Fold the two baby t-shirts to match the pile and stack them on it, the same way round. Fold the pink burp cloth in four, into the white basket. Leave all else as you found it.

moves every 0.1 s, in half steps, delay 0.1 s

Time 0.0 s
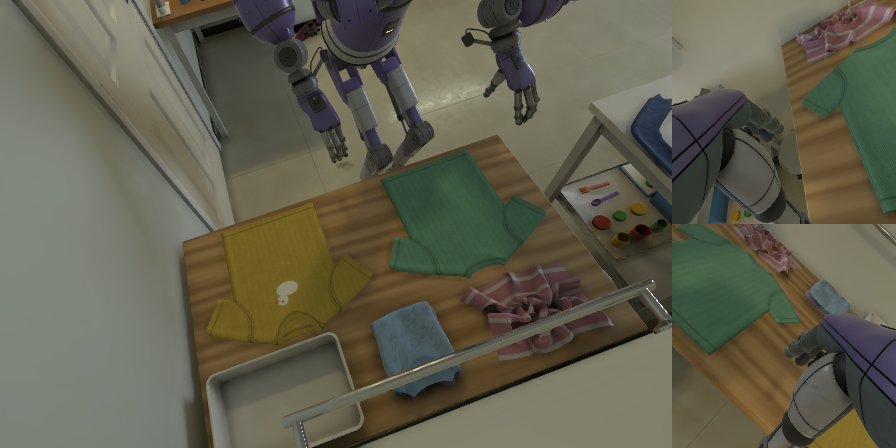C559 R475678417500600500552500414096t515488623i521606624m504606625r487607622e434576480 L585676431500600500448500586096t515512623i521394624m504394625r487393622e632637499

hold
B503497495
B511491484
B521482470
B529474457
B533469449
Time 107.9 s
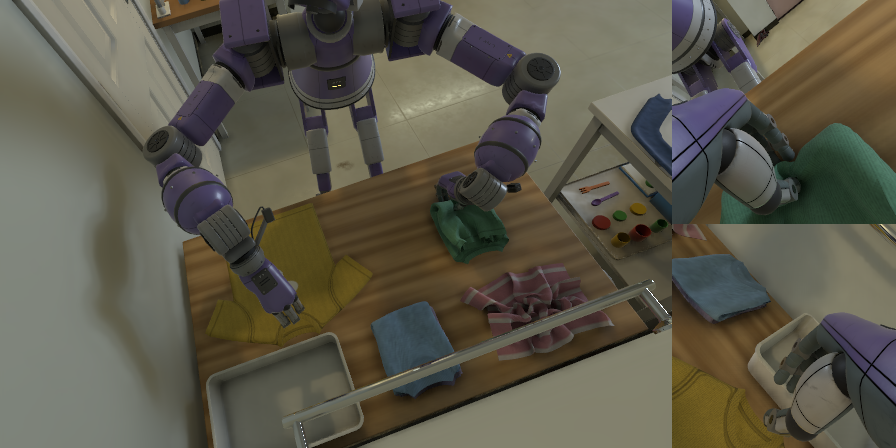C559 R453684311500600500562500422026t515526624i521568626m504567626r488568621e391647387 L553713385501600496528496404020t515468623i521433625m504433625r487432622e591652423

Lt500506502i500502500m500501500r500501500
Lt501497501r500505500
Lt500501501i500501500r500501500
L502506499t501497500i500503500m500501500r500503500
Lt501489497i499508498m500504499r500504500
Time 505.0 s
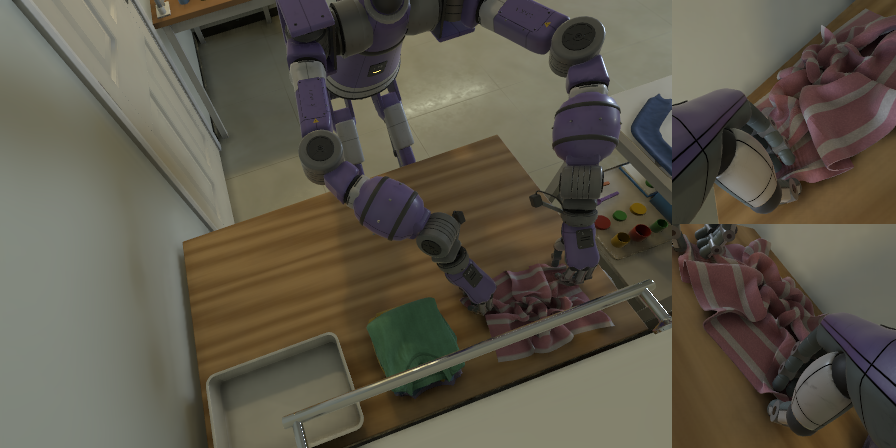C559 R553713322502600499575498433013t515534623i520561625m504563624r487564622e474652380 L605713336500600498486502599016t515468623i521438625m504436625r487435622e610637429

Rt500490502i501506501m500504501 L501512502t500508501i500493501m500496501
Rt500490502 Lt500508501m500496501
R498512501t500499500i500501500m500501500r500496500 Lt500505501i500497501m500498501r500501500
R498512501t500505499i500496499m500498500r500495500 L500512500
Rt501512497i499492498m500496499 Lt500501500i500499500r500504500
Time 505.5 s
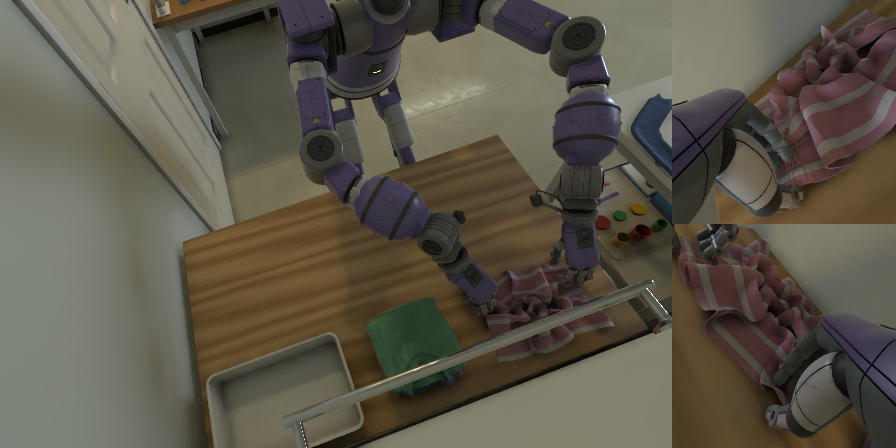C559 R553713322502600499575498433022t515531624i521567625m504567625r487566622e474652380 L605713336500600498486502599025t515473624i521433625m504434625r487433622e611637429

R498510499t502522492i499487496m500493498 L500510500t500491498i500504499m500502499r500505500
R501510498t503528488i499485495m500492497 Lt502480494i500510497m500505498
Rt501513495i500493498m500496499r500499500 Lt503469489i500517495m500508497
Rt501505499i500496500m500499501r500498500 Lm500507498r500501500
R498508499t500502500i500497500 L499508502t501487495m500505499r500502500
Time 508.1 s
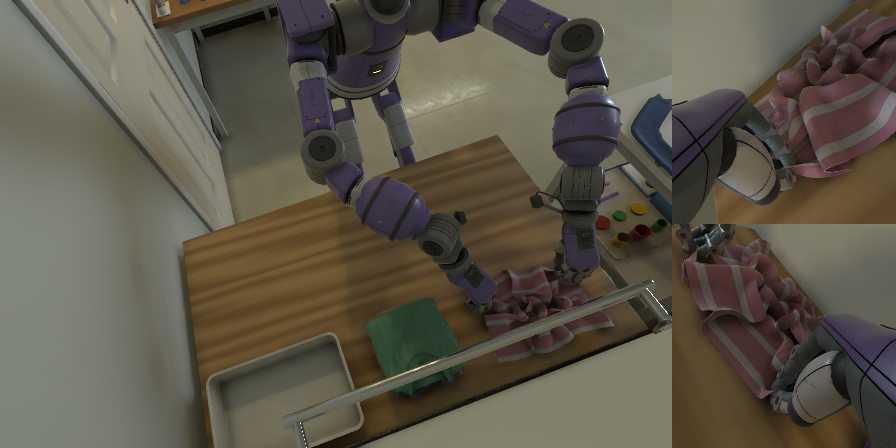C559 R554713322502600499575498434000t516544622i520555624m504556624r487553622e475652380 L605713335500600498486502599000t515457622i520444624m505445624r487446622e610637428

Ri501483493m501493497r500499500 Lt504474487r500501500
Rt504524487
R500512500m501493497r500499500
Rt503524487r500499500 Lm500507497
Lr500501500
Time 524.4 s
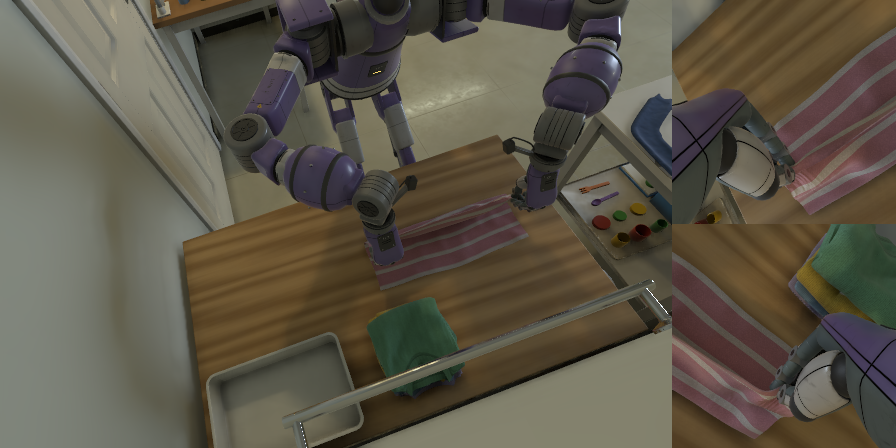C559 R504694346482587547531550419000t514552620i521555625m504556625r487550622e440640382 L584694373487587548477451584000t515454622i518443626m503448624r487450622e618625437

R508530473505500504500 L508530473504500501500
R508530475 L509530476504500501500
R507532477504500501500 L509532478504500501500
R507534477504500501500 L506534479504500501500
R506534479504500501500 L506532481504500499500
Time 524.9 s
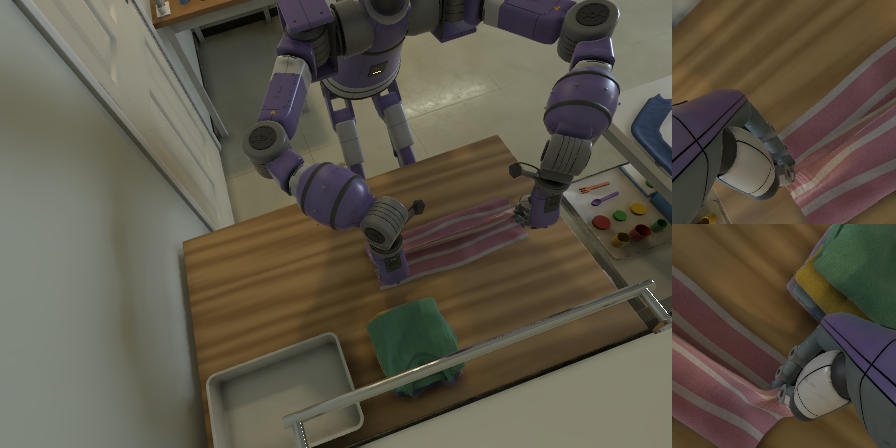C559 R506701340480584550531554422000t514552620i521555625m504556625r487550622e447643380 L586701367486585551478447582000t515454622i518443626m503448624r487450622e614630432

R506532481 L505532483
R505530485502500501500 L505532485502500501500
R504528487 L504528487
R503522490501500502500 L503522490502500501500
R502516494 L502514494
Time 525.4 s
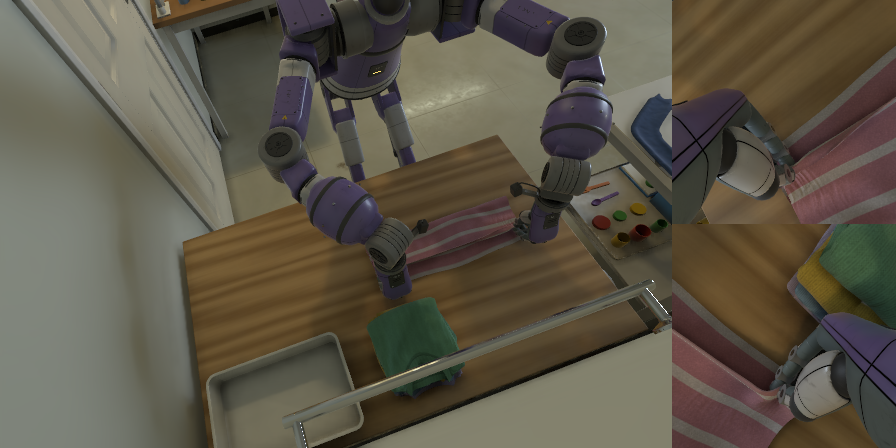C559 R507709335480583552530556423000t514552620i521555625m504556625r487550622e454647379 L587709363486583553478445580000t515454622i518443626m503448624r487450622e609636428

L501508498
L500504500
R500500500
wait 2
R500500500496500499500t504511494i499486493m500492496r500502500 Lt503482492i502516494m501504498r500499500
R500500500495500496500t502496502i499495498m500498499r500506500 L501500498t501498499i502507498m501499500r500495500
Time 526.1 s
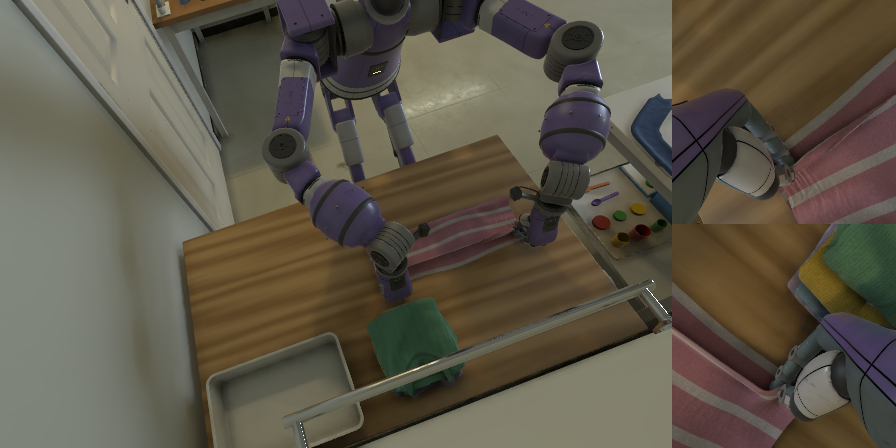C559 R507711335479583552530556423000t514552620i521555625m504556625r487550622e456648379 L587711363486583554478444580000t515454622i518443626m503448624r487450622e608638427

R500500500495500496500t501485505i499502500m500502500r500508500 Lt500509502i502500499m501495501r500493500
R502500501493500496500t501483505e485494502 Lt499510502i500500499m500495501r500493500
R502500501492500498500t502479505i499505500m501504500r500506500 L500500500498498499500t499513502i500497499m500492501r500494500
R500500500492500498500t501489502i500502500m500502500r500502500 L501502498t499507501i500497500m500496500
R499502502494500498500t500495500i500504500m500504500r500504500 Lt500505500i500496500m500496500r500496500
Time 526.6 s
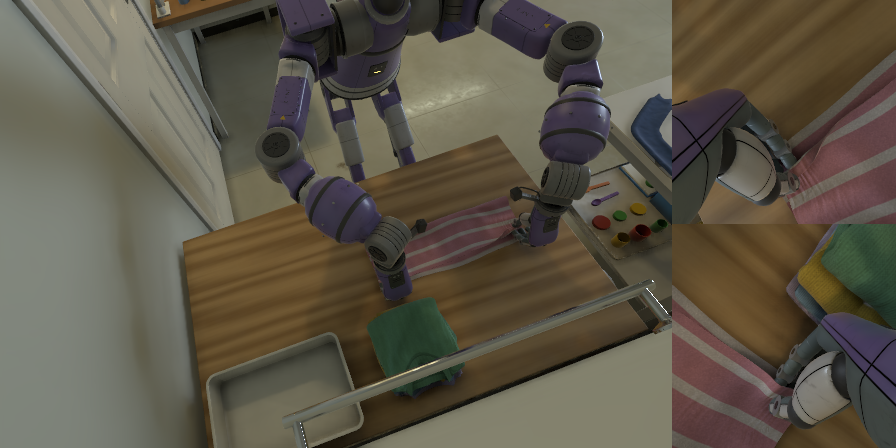C559 R508711335482586547531551420007t515536624i521558625m504558625r487558622e452647380 L587711363486583553478445580007t515464624i521442625m504442625r487442622e608637427

R500502500495500496500m500502500r500503500
Rt500501500
R500500500498500499500t500501500
hold
hold
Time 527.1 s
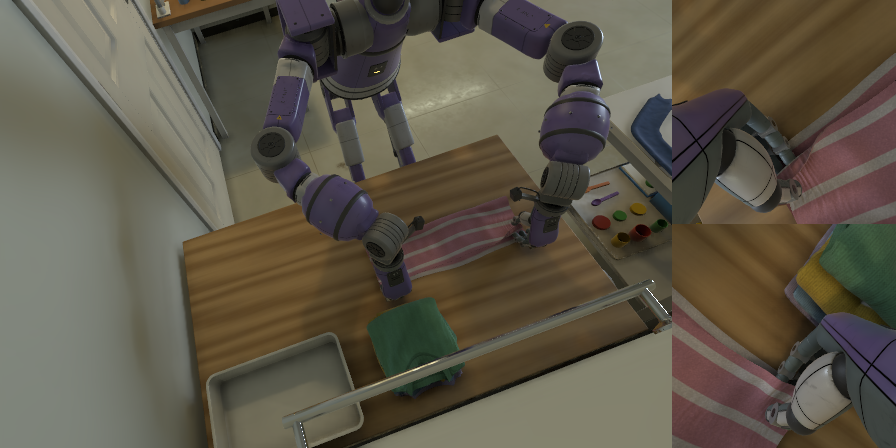C559 R508711335483588544532547418015t515532625i521562625m504562625r487562622e450647380 L587711362486584553477445581015t515468624i521438625m504438625r487438622e608638427

R499496498496500499500m500501500 L501496498498500499500r500499500
R499490496494500498500t500499500i500501500m500502500r500501500 L503492497496500501500t500501500i500499500m500499500r500498500
R501484496490500497500 L504486495494500500500
R501480496485500493500t500498500i500502500m500502500r500502500 L506482494492500498500t500502500i500498500m500498500r500498500e508484507
R500478500483498493500t500498500i500502500 L506478495489502497500e515480513
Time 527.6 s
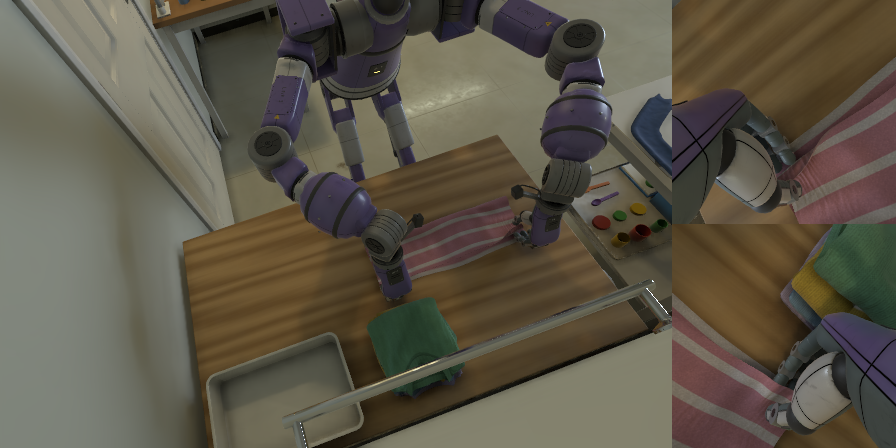C559 R508709334485591539533541415017t515531625i521562625m504563625r487563622e446646381 L588709361486585550477448582017t515469624i521437625m504437625r487436622e609636428

R499474504481496492500t500498500i500502500r500502500 L502476501486504498500t500502500i500498500m500498500r500498500e521478519
R500472506481494492500t500498500i500502500m500501500r500502500 L501474504484508497500
R502472509483492493500t500498500i500502500m500502500r500502500 L502474507482512497500t500502500i500498500m500498500
R501476511485488493500 L500478506482514497500r500499500
R502480513487488494500r500501500 L500480506484516497500
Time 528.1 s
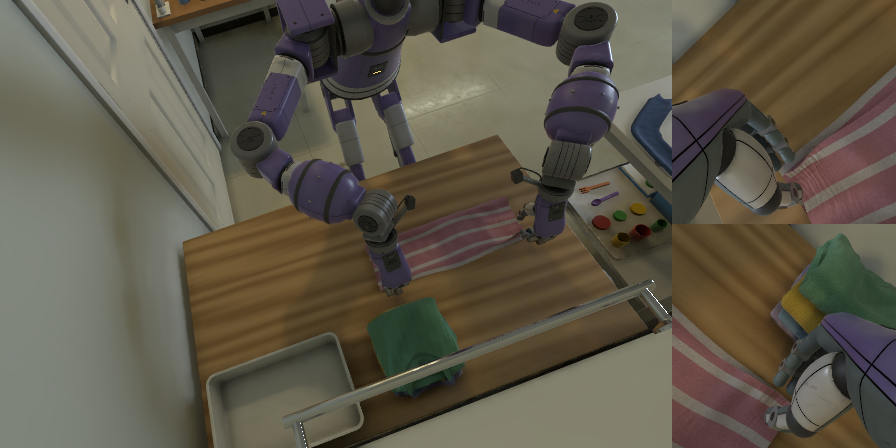C559 R508702334490597523540525412022t515528625i521565625m504565625r487566622e437644383 L589703361492592538482461590022t515472624i521435625m504435625r487434622e616631434

R500484513491490495500 L498486506488514498500
R502490509495492496500 L499490504492508500500
R501494504496496499500 L499494502496504501500
L500498500498502499500
hold
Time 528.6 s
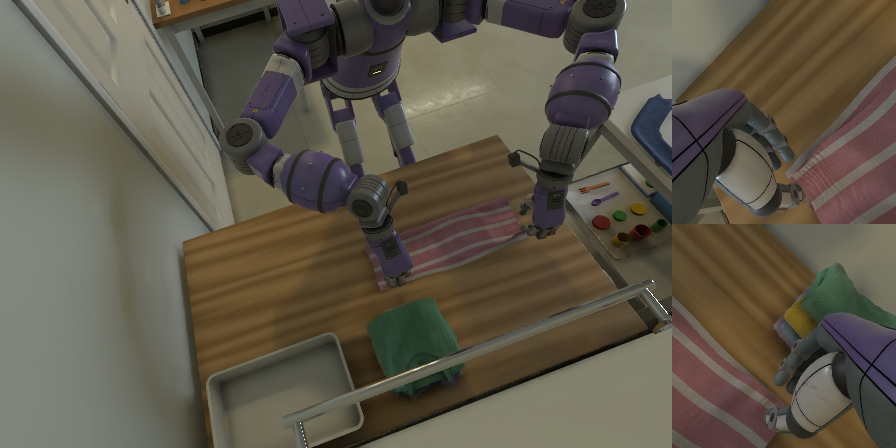C559 R509699336491599515547517413023t515528625i521566625m504566626r487567622e434644385 L589700362496595530490469595023t515472624i521434625m504434625r487433622e619630438

hold
R503500505501496498500 L500500500500504500500
R507498512501490498500 L501500502498510499500t500501500i500499500m500499500r500499500
R511496518498484499500e496490501 L501500502496516501500
R518494524496480499500t500499500i500501500e496490501 L501500502494520500500
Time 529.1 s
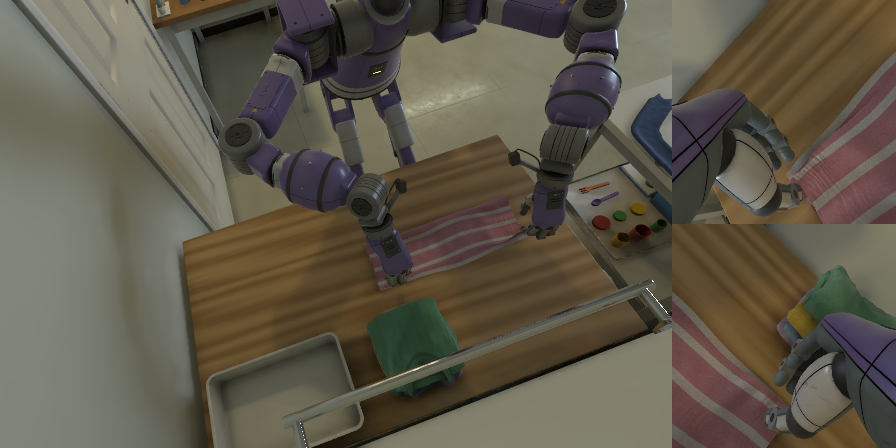C559 R509699338492599515551517416023t515528625i521566625m504566626r487567622e433643385 L589700362498596529494470595024t515472624i521434625m504433625r487433622e619630439

R522492530499474498500 L501500502494524500500t500501500
R525492535499472498500 L501498502494528500500i500499500m500499500r500499500
R525492535497470497500 L501498502494530500500
R527494535497470497500m500501500r500501500 L501500504493532502500t500501500
R529494534499470498500 L499500504493532502500e509504513
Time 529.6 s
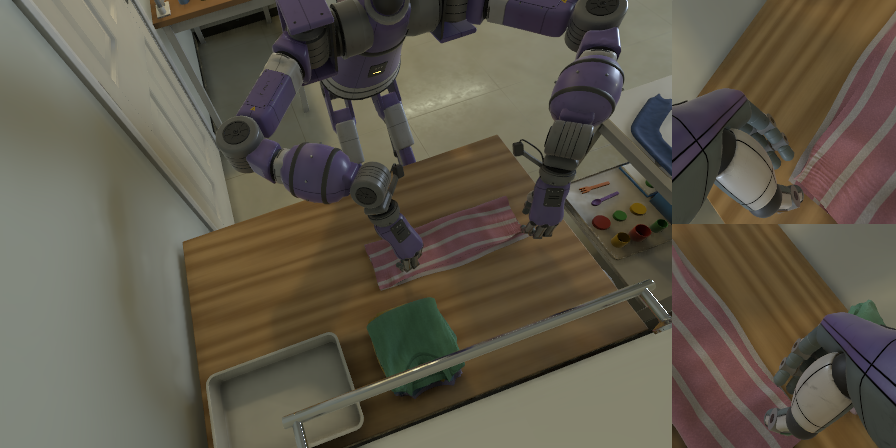C559 R515697346490599509570513430025t515527625i521567625m504566626r487567622e432643385 L590700363505597523518476595026t515473624i521432625m504432625r487432622e622632442

R530496532499470498500t500499500 L501500502493530502500
R530498532499472496500 L501502502493528502500
R530498532499472496500i500501500m500501500 L501502502494530505500t500501500i500499500m500499500r500499500
R532498531499470498500 L499498502493532504500
R532500531499470498500r500501500 L501500502493532504500
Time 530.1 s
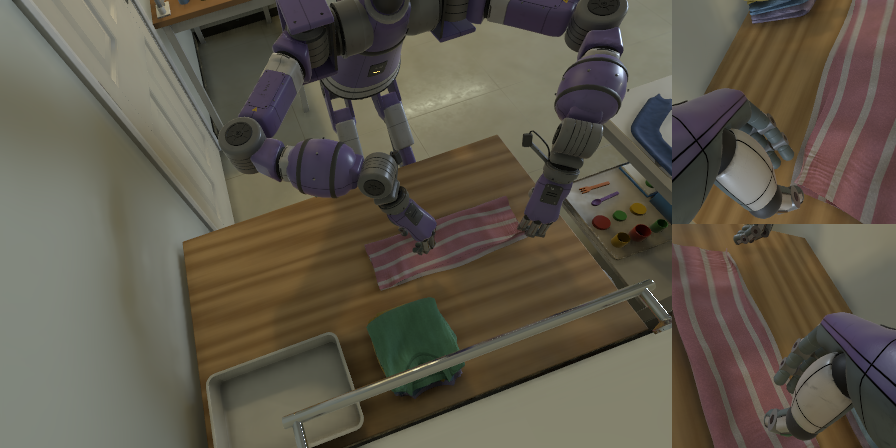C559 R523696354491599506586510449026t515526625i521567625m504567626r487568622e434643385 L590700363508598516542482589027t514474624i521432625m504432625r487431622e623634444

R534500531499470498500 L501502502494534505500
R532500531499470498500t500499500i500501500m500501500r500501500 L501502502494536505500
R532502531499470498500 L501502502494536505500
R535502529497470497500t500498500r500501500 L501502502496536505500t501501500e497510497
R537500530497472495500 L501502502496534505500
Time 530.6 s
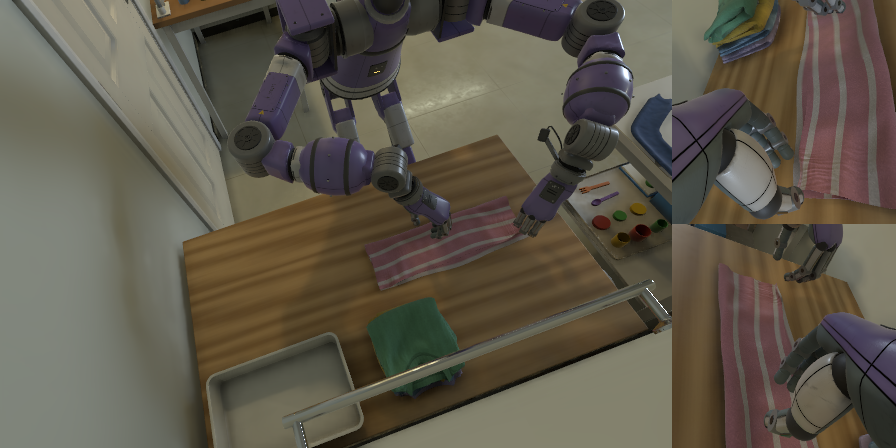C559 R532696363492600501597508477028t514526625i521569625m504569626r487569622e440645383 L590700364507599507571490570028t514475624i521431625m504431625r487431622e624639445

R539500529499472496500 L501502502496532505500
R540502527499472498500e533500489 L501502502496528505500
R544502528499474498500 L500502500496526505500
R544500526497476497500 L500504500499522504500
R547502523497478497500 L499502502499516504500
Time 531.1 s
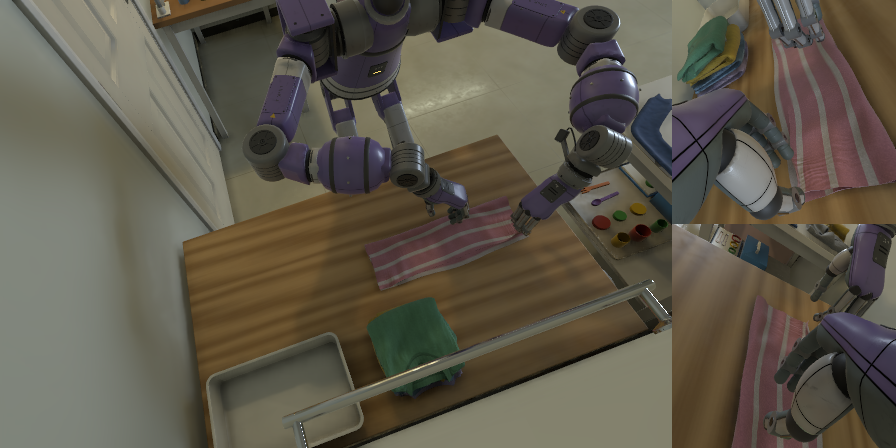C559 R543696371496600498600504502030t514524625i521569625m504569626r487569622e449647380 L590701364504600502588496548029t515476624i521431625m504431625r487431622e622642443

R552504522499478496500 L499502502499514504500
R556506523499478496500 L502504501499512504500
R561510525497480495500 L500506500499510504500
R563512525497482497500e559506497 L498504499498508501500
R564512524497484497500e561504500 L496504501499506502500
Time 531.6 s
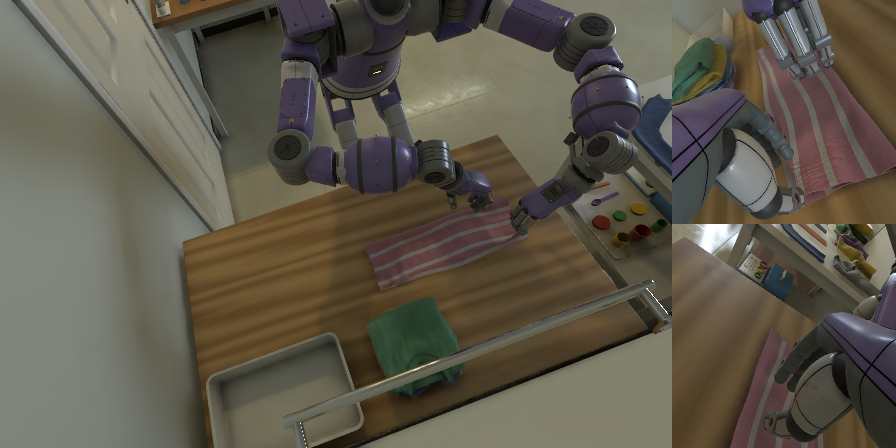C559 R558698377500600495598501522030t514524625i521569625m504569626r487570622e463649379 L590702364500600500593499538029t515476624i521431625m504431625r487431622e621644442

R565512522497486497500e562508502 L496506499499504502500
R563516521499492498500e559512505 L498508499500502500500
R561516520501496498500e558510507 L498508499
R556516517 L498506499
R547516512498498499500 L500508500
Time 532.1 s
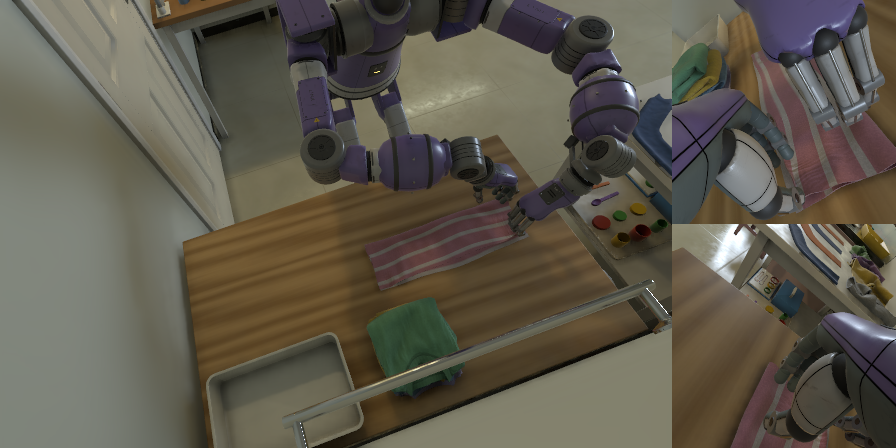C559 R573701382502600494595500531030t514524625i521569625m504569626r487570622e477651380 L589703364500600500594500535029t515476624i521431625m504431625r487431622e620645441

R537512509
R525510506 L498504499
R514504502
R504502499
hold
